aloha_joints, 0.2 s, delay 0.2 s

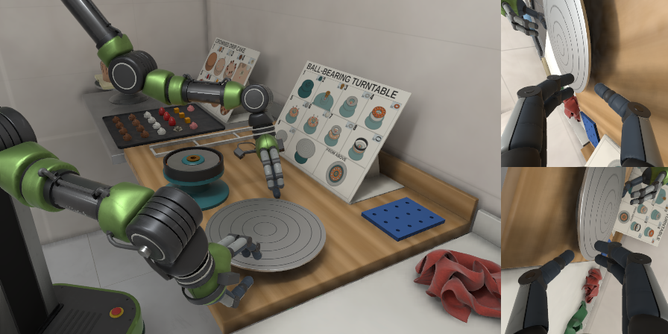R joints 18 29 60 19 -79 -92, 697 -256 60, 38 77 -51, 3 54 84, 29, tips 0 -24 146, 12 23 147, -12 23 147. L joints -5 30 59 15 -73 -75, 713 33 59, 30 -81 -51, 2 54 -84, 30, tips 0 24 145, 12 -23 147, -12 -23 147. Torso joints 662. Base. Camera 793 -778 522, -15 88 -45, 98 17 0
[-0.080, 0.525, 1.024, 0.268, -1.277, -1.312, 0.23, 0.000, 0.024, 0.145, 0.012, -0.023, 0.147, -0.012, -0.023, 0.147, 0.308, 0.511, 1.052, 0.327, -1.375, -1.603, 0.23, 0.000, -0.024, 0.146, 0.012, 0.023, 0.147, -0.012, 0.023, 0.147, 0.662, 0.000, 0.000, 0.000]

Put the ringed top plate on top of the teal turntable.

[-0.132, 0.540, 0.952, 0.257, -1.207, -1.274, 0.23, 0.000, 0.024, 0.145, 0.012, -0.023, 0.147, -0.012, -0.023, 0.147, 0.257, 0.495, 1.030, 0.319, -1.321, -1.565, 0.23, 0.000, -0.024, 0.146, 0.012, 0.023, 0.147, -0.012, 0.023, 0.147, 0.662, 0.000, 0.000, 0.000]
